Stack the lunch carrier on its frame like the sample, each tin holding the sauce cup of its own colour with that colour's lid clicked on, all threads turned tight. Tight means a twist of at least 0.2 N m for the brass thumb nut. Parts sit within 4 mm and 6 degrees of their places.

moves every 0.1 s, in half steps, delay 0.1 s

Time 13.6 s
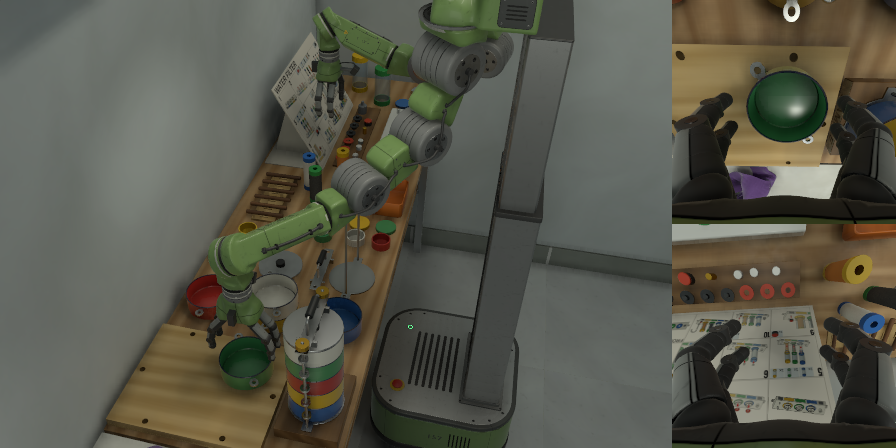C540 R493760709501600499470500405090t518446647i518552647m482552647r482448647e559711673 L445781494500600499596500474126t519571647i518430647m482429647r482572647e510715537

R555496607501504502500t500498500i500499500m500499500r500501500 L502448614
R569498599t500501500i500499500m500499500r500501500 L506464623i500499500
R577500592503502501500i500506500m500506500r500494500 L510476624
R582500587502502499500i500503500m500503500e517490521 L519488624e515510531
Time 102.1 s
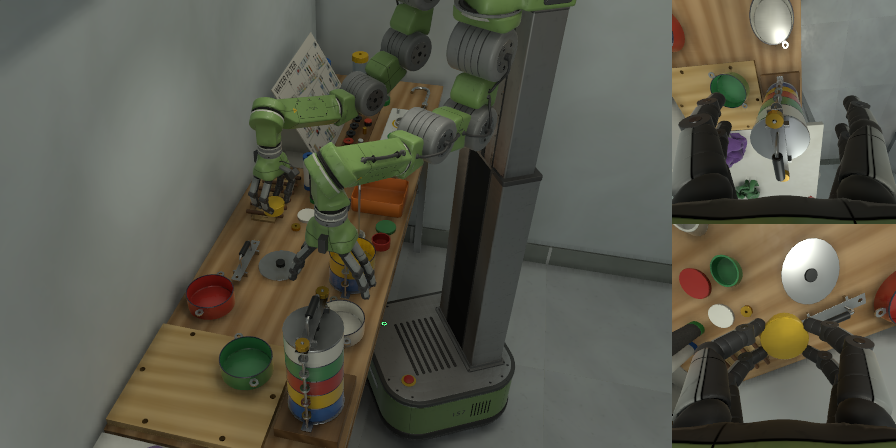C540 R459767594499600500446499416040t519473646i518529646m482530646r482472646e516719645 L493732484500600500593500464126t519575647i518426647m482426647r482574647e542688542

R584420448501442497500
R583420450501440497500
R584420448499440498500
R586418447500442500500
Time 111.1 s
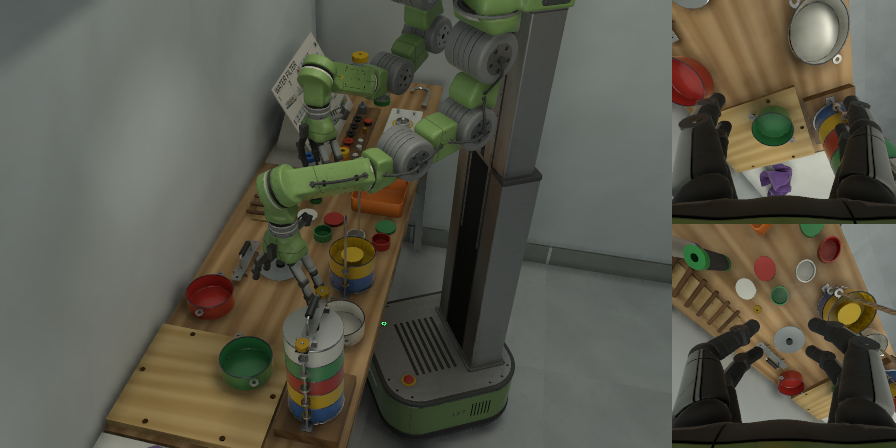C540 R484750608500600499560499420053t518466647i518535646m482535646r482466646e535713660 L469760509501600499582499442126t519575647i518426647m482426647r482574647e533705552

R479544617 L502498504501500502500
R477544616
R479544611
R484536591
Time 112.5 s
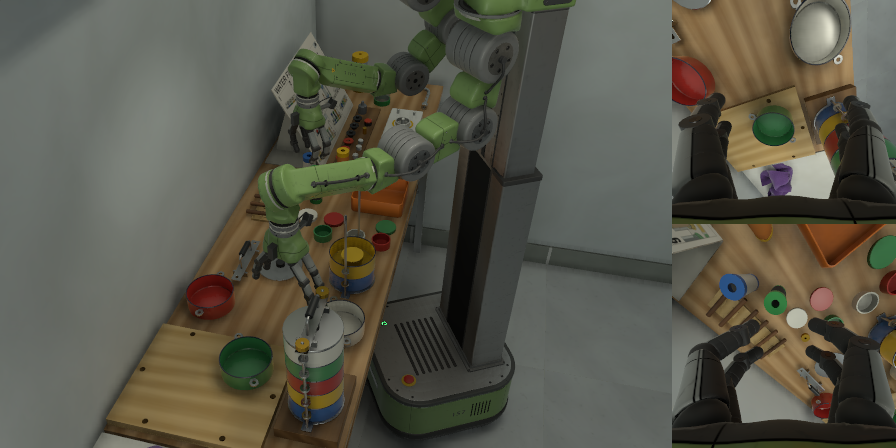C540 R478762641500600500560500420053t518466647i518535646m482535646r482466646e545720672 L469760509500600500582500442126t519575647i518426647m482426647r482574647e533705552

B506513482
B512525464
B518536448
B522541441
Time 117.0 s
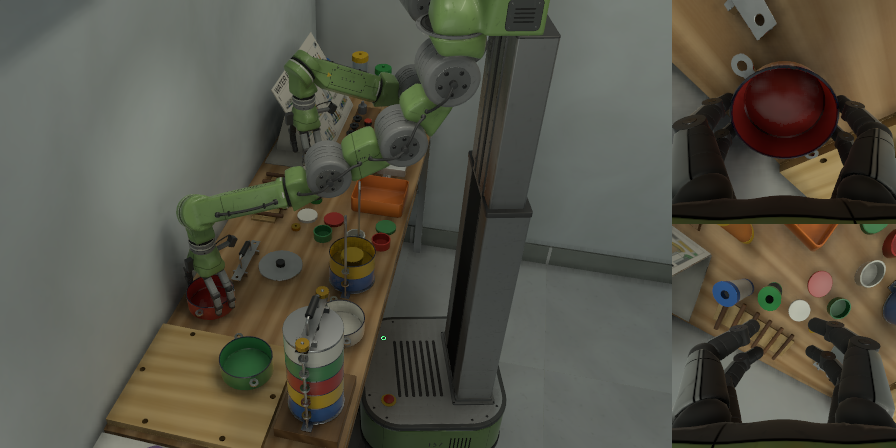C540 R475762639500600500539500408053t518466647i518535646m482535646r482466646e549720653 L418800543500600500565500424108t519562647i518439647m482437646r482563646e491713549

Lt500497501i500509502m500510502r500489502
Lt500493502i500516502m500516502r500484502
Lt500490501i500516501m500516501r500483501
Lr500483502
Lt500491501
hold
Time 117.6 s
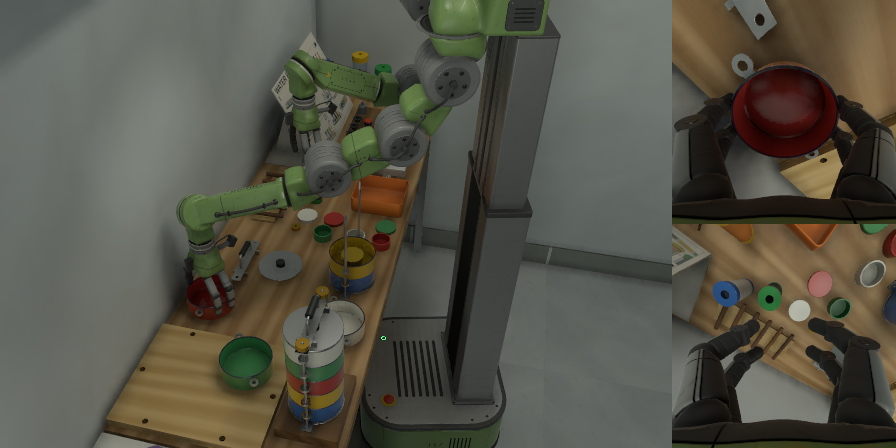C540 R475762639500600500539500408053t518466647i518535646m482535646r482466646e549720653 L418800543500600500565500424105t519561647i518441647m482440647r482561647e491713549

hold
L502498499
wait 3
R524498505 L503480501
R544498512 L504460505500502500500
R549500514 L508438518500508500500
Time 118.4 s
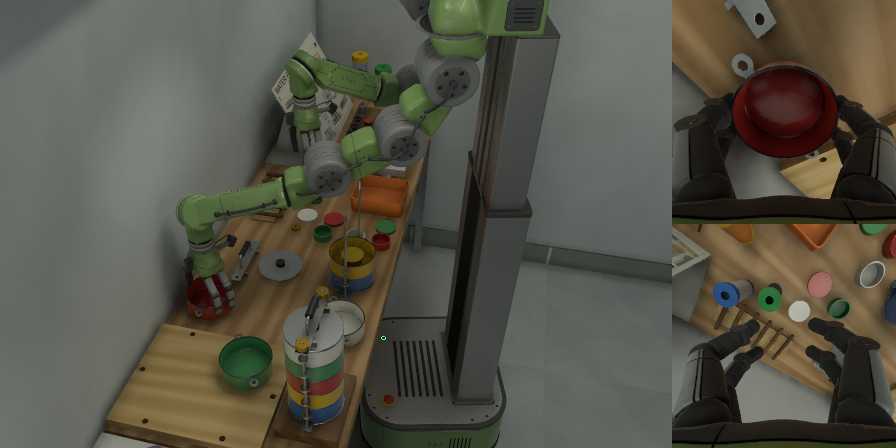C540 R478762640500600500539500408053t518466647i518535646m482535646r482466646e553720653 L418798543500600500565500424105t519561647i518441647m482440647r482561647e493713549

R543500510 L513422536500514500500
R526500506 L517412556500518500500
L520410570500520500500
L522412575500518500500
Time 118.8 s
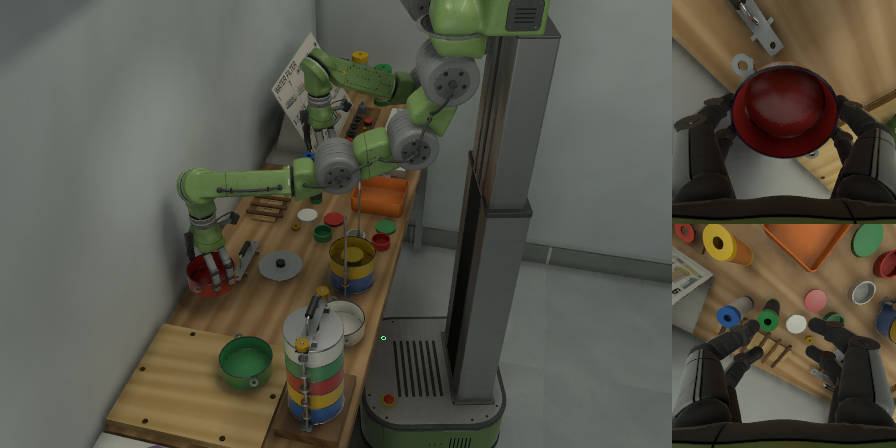C540 R485762641500600500539500408053t518466647i518535646m482535646r482466646e559720654 L421781552499600500556500417105t519561647i518441647m482440647r482561647e499712554

L522412580499518498500
L524412579501520497500
L524412579502520499500
L525412581499520498500
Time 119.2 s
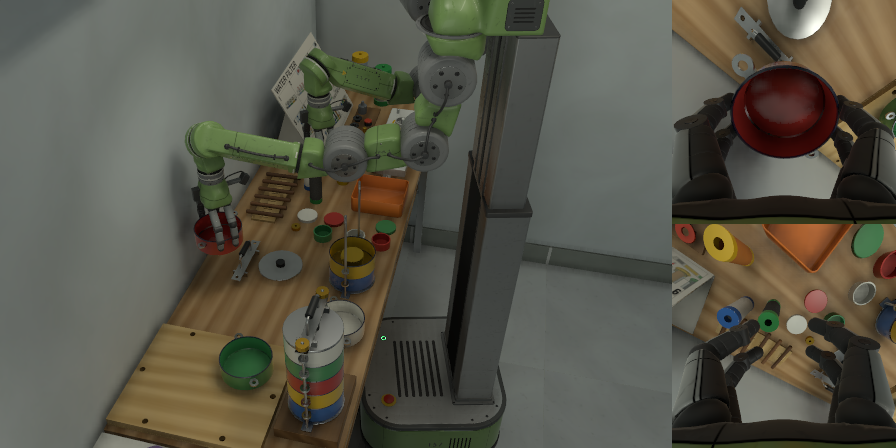C540 R485762642500600500539500408053t518466647i518535646m482535646r482466646e558720654 L425762568499600500544500410105t519561647i518441647m482440647r482561647e503708560

L525412581499520498500
L525412581502520499500
L524412579502520499500
R502498499 L523412577499518498500
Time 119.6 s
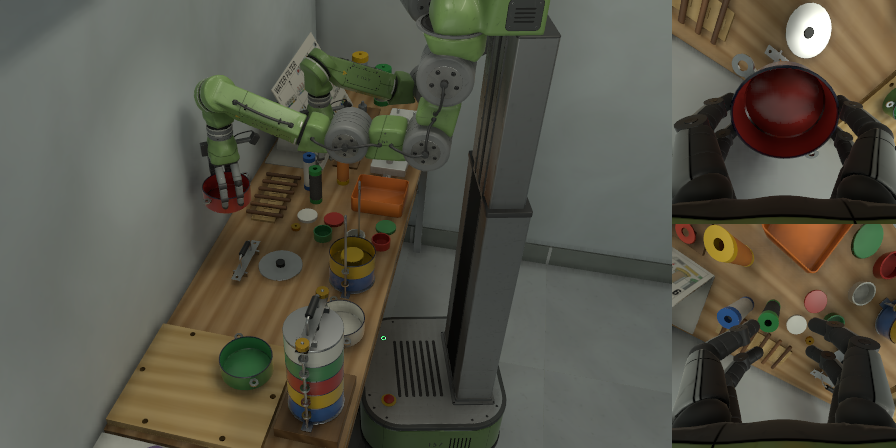C540 R485762642500600500539500408053t518466647i518535646m482535646r482466646e558720654 L430744585499600500530500405105t519561647i518441647m482440647r482561647e504698567

L522418573499518498500
L519436557502514499500
L513456538502510499500
Re498502501 L508478518e501466508
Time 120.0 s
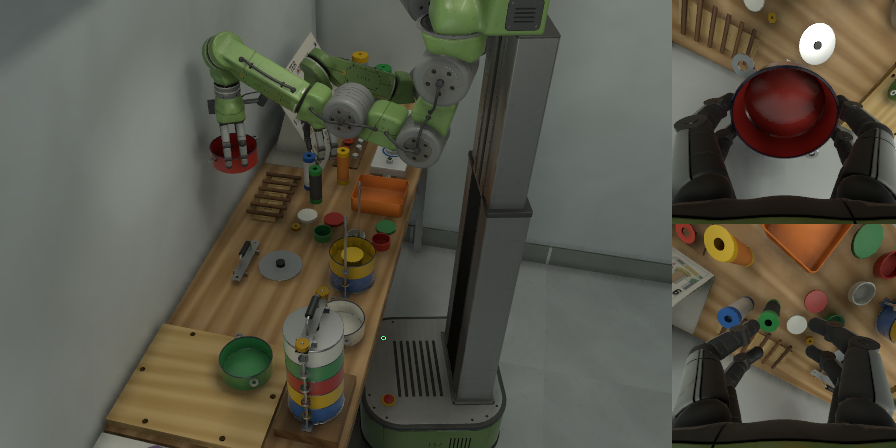C540 R485762642500600500539500408053t518466647i518535646m482535646r482466646e558720654 L434729599499600500519500402105t519561647i518441647m482440647r482561647e503689573

hold
L503498497
hold
hold
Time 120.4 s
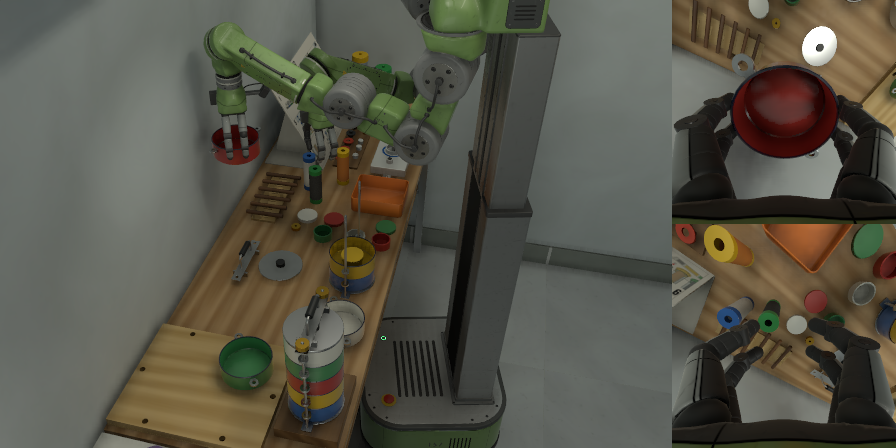C540 R485762642500600500539500408053t518466647i518535646m482535646r482466646e558720654 L435727601500600500517500402105t519561647i518441647m482440647r482561647e504686573

hold
hold
R503500497
hold
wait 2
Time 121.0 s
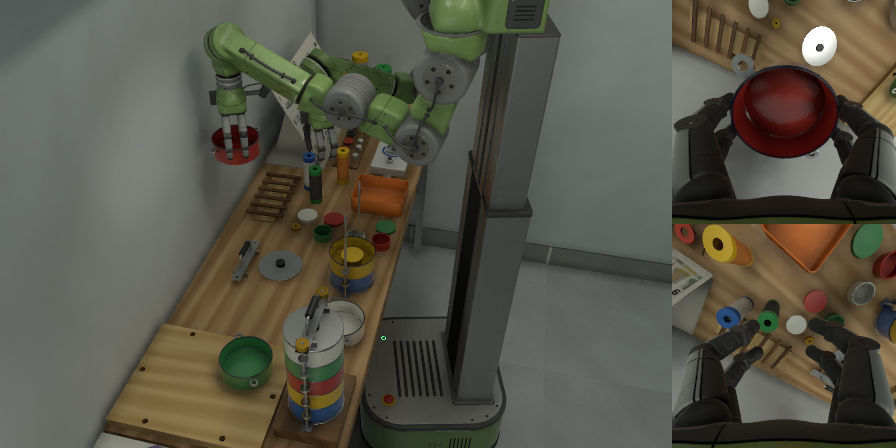C540 R485762641500600500539500408053t518466647i518535646m482535646r482466646e558720654 L435727601500600500517500402105t519561647i518441647m482440647r482561647e504686573

B498499504
B491497514
B480492528
B469488542
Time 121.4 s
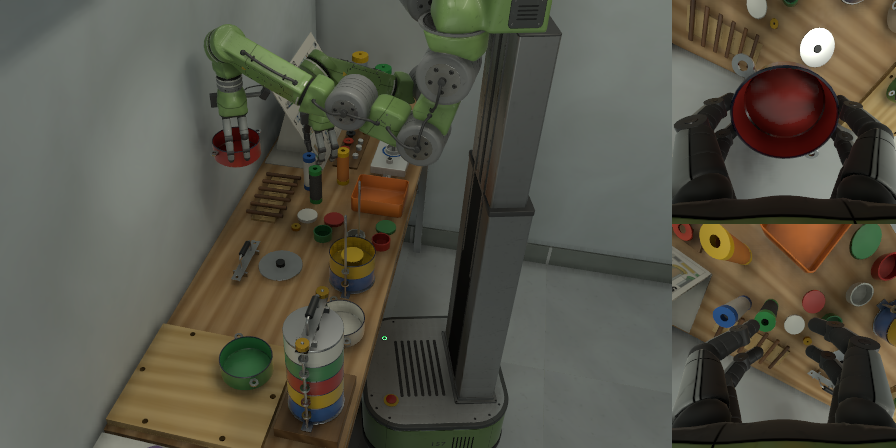C540 R486763639500600500543500410053t518466647i518535646m482535646r482466646e561720655 L437728596500600500521500402105t519561647i518441647m482440647r482561647e509686572

B461484554
B454481563
B450478570
B449477572
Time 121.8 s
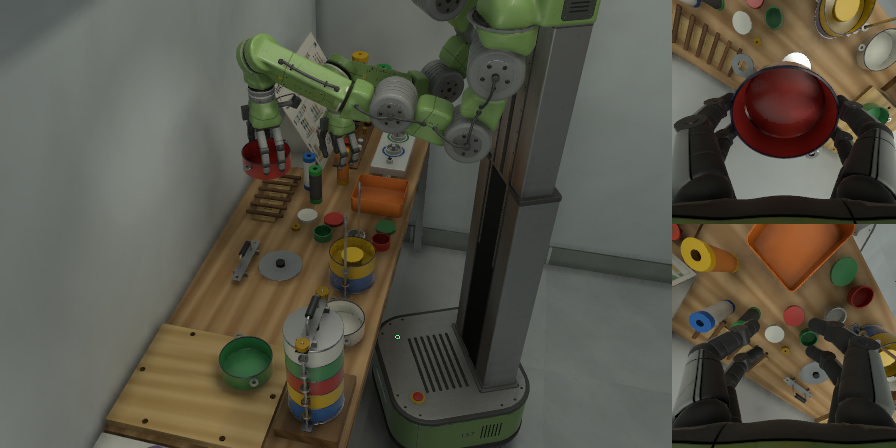C540 R502762631500600500559500419053t518466647i518535646m482535646r482466646e570720662 L462727581499600500539501408105t519561647i518441647m482440647r482561647e535686570

B450478572
B452479569
R496500500 B456481562
B462484553
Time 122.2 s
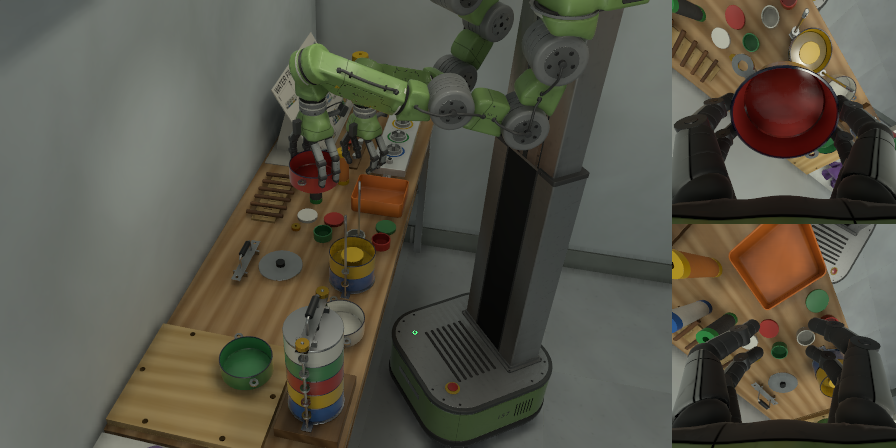C540 R518762627500600500574500433053t518466647i518535646m482535646r482466646e578720670 L489727569500600500557500418105t519561647i518441647m482440647r482561647e563686573

B471488541
B481492527
B491497512
hold
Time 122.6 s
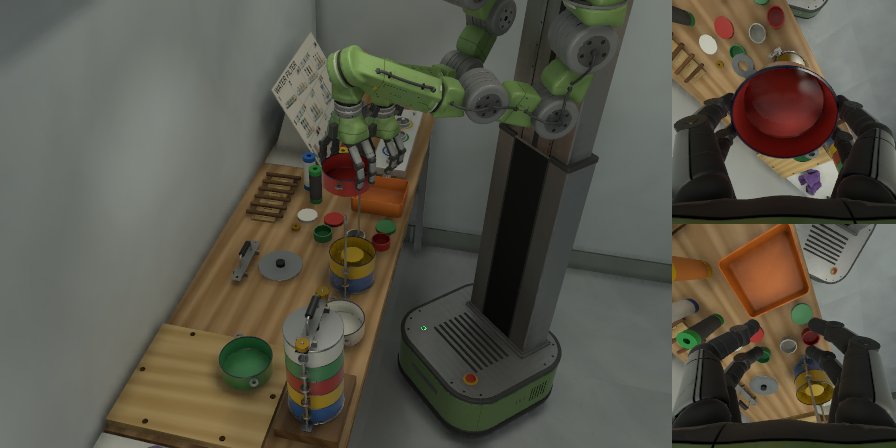C540 R526762627500600499580500440053t518466647i518535646m482535646r482466646e581720674 L503726567499600500564500423105t519561647i518441647m482440647r482561647e575686576

hold
hold
hold
hold
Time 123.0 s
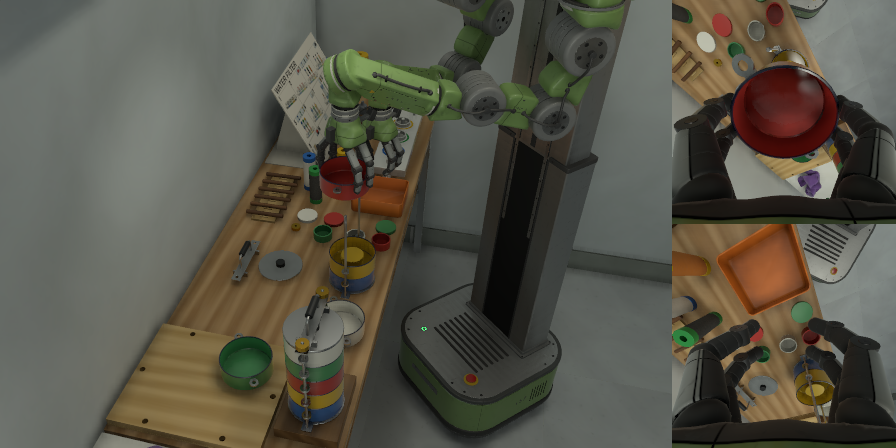C540 R524762625500600500580500440053t518466647i518535646m482535646r482466646e581720674 L500728565500600500564500423105t519561647i518441647m482440647r482561647e575686576

hold
hold
hold
hold
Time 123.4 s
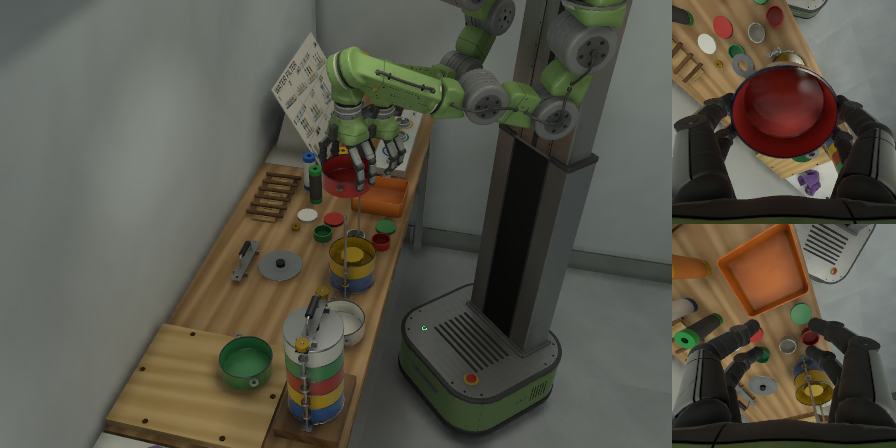C540 R525762626500600500580500440053t518466647i518535646m482535646r482466646e582720674 L502727566500600500564500423105t519561647i518441647m482440647r482561647e575686576

L505522496
L510538498
L511528500
L507506501500500500500
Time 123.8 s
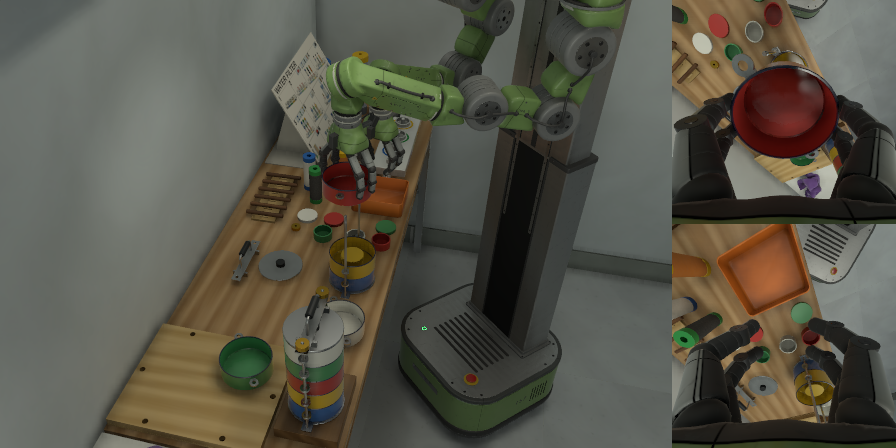C540 R525762626500600500580500440053t518466647i518535646m482535646r482466646e582720674 L502733565500600500564500423105t519561647i518441647m482440647r482561647e576690576

hold
hold
hold
hold
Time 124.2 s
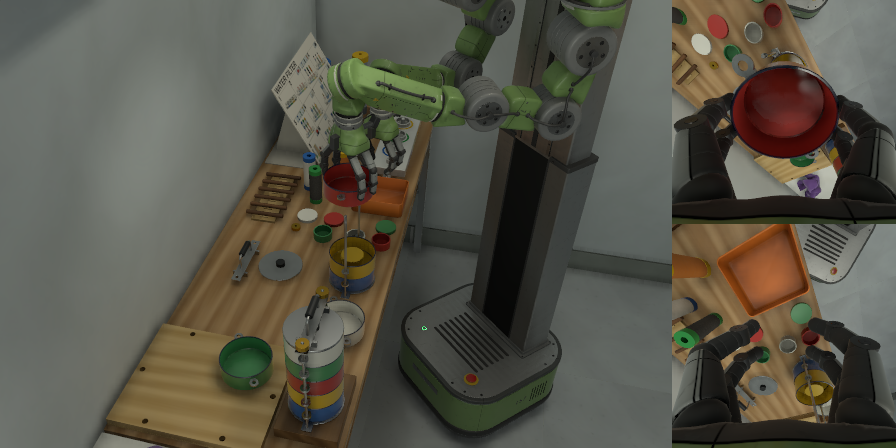C540 R525762626500600500580500440053t518466647i518535646m482535646r482466646e582720674 L502733565500600500564500423105t519561647i518441647m482440647r482561647e576690576

L502500499
hold
hold
hold
hold
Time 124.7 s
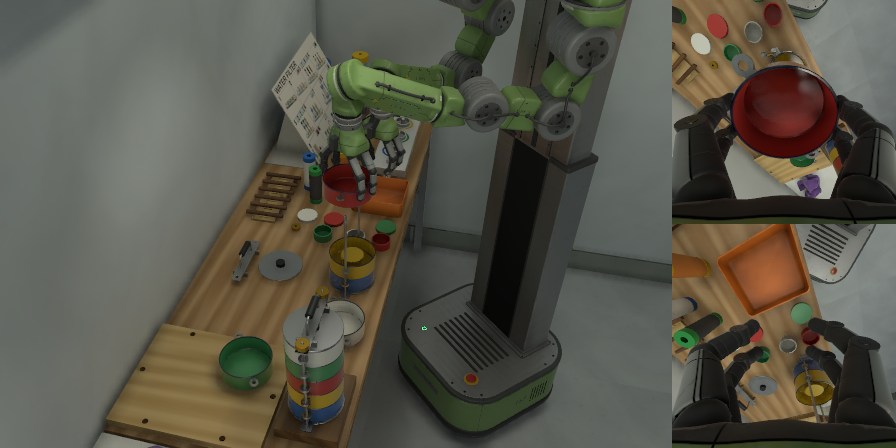C540 R525762626500600500580500440053t518466647i518535646m482535646r482466646e582720674 L502733565500600500564500423105t519561647i518441647m482440647r482561647e576690576

L512518497
L522536495t499490502i500513501
L520544496
L513542499
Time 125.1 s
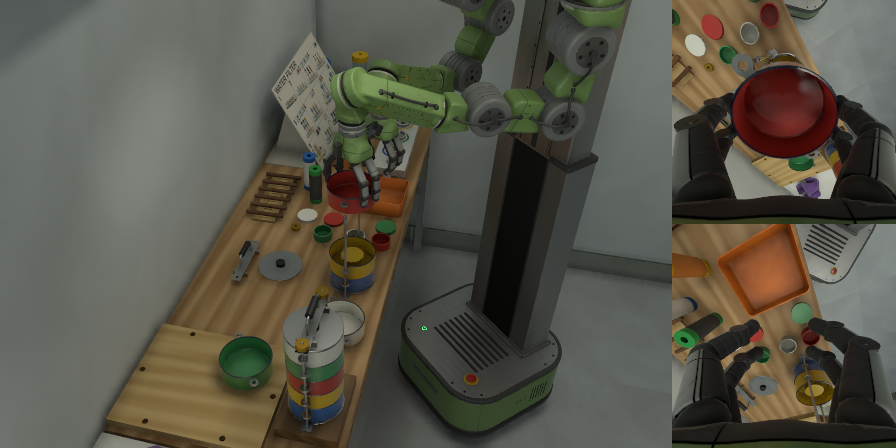C540 R525762626500600500580500440053t518466647i518535646m482535646r482466646e582720674 L505740564500600500564500423105t518561647i518440647m482440646r482561647e579695576

L506536500
L503528501
L501520502
L501518502
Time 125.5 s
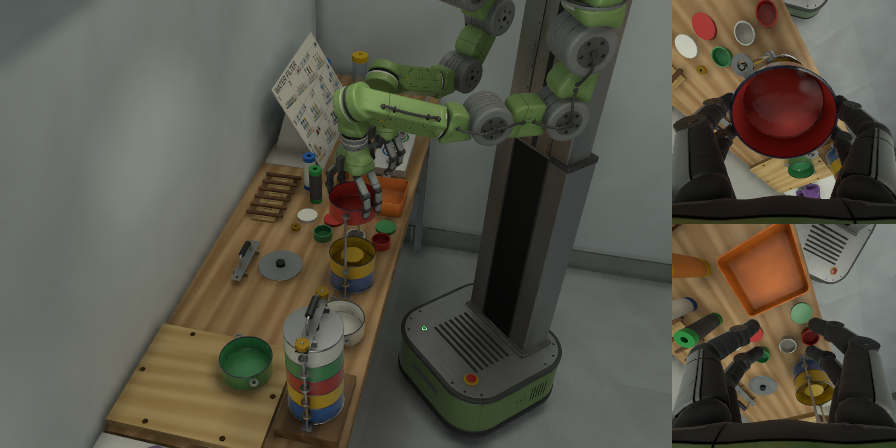C540 R525762626500600500580500440053t518466647i518535646m482535646r482466646e582720674 L505746564500600500564500423105t518561647i518440647m482439646r482561647e580700576

L503510501
hold
L504498498
hold
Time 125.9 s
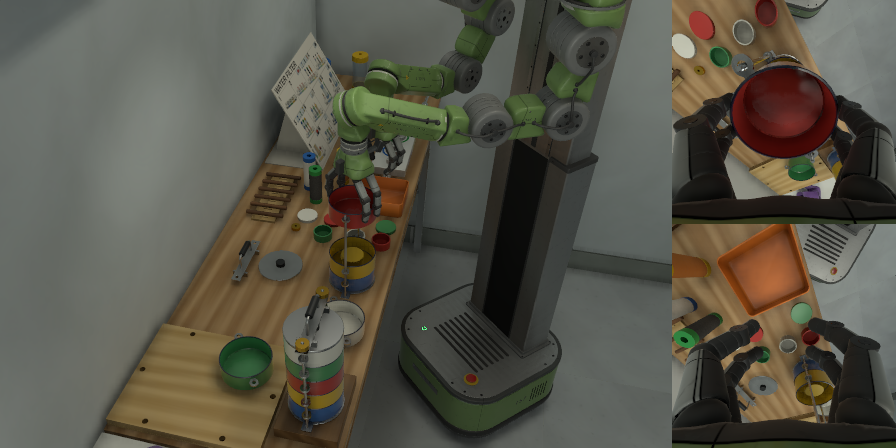C540 R525762626500600500580500440053t518466647i518535646m482535646r482466646e582720674 L505748564500600500564500423105t518561647i518440647m482439646r482561647e580701576

L503500501
L503508501
L502520499
L502532499
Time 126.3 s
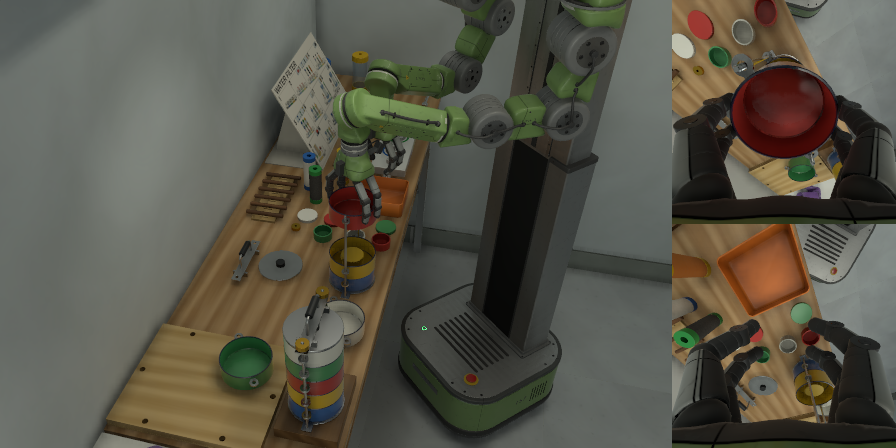C540 R525762626500600500580500440053t518466647i518535646m482535646r482466646e582720674 L505751564500600500564500423105t518561647i518440647m482439646r482561647e580702576

L502542499
L503566501
L503584501e507534501
L503584501
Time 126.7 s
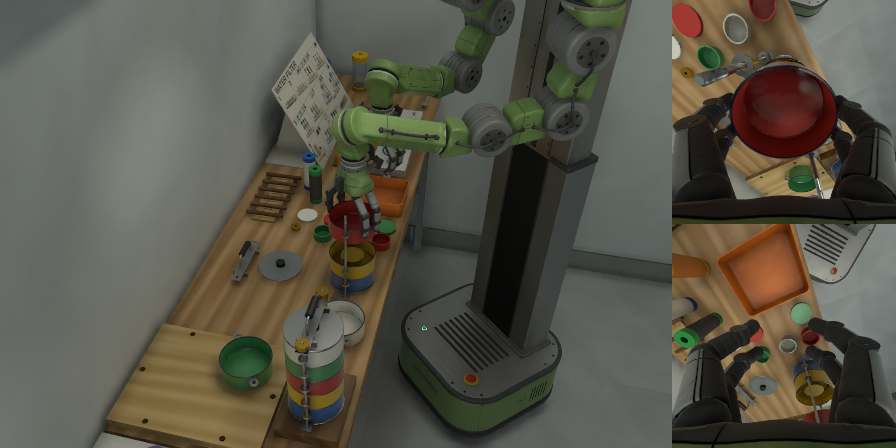C540 R525762626500600500580500440053t518466647i518535646m482535646r482466646e582720674 L505765564500600500564500423105t518561647i518440647m482439646r482561647e581708576

L503572501
L502552499
L502532499
L503516501
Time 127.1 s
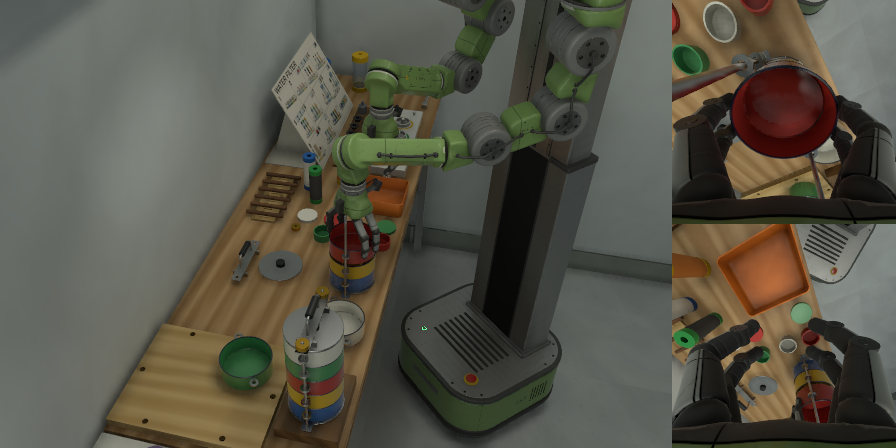C540 R525762626500600500580500440053t518466647i518535646m482535646r482466646e582720674 L505777564500600500564500423105t518561647i518440647m482439646r482561647e581713576

hold
hold
hold
R487516499500506500500t500497500i500503500m500503500r500497500 Lt500493501i500511501m500512502r500488501
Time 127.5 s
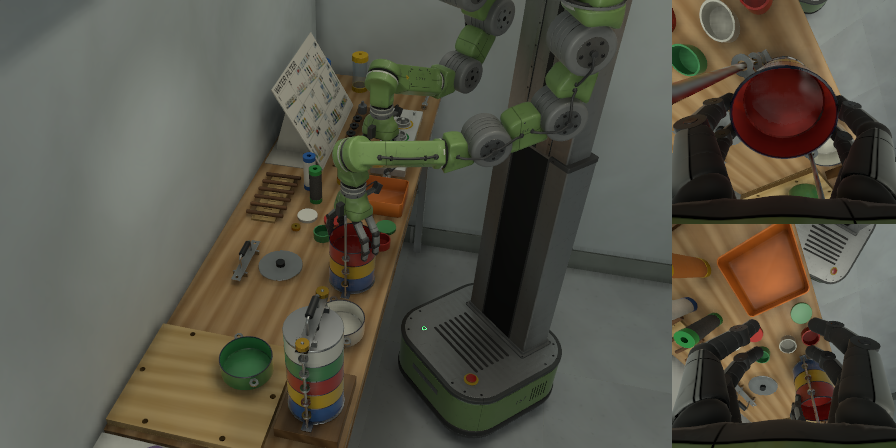C540 R525762626500600500580500440053t518466647i518535646m482535646r482466646e582720674 L505778564500600500564500423105t518561647i518440647m482439646r482561647e582713577

R468536496500512500500t500491500i500508500m500508500r500491500 L502500499t500498501i500504501m500504501r500496501
R448558495500520500500t500491500i500509500m500509500r500491500 L502498499t500501500i500499500m500499500r500501500
R435572494500524500500 L502492499t500501500i500499500m500499500r500501500
R429578495501526502500i500503500 L500466500t500502500i500498500m500498500r500502500
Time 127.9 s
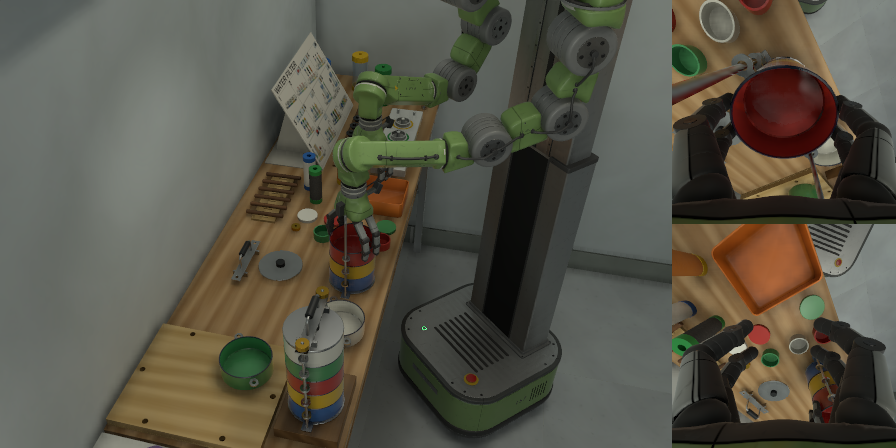C540 R514774625501600500571499429070t518457647i518543646m482543646r482457646e575727669 L506777564500600500564500423108t519562647i518438647m482438646r482563647e582713577

R429578495499528503500 L500434500t500502500i500498500m500498500r500502500
R431576496499528503500 L503406501t500505500i500494500m500494500r500505500
R438570496499526503500 L505392502t500510499i500489500m500490500r500510500
R453554496499520503500 L503388501
